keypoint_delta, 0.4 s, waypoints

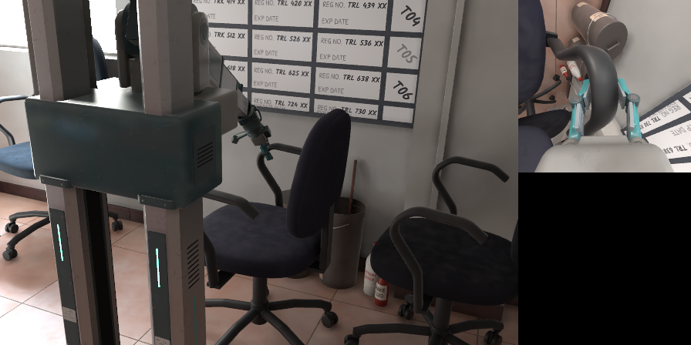R 46 631 1990, 39 79 48, -7 -49 87, 41. Base. Camera 1282, 0 34 94, 100 -1 0

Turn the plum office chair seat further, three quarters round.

R422498482471495538441506512 B500500500
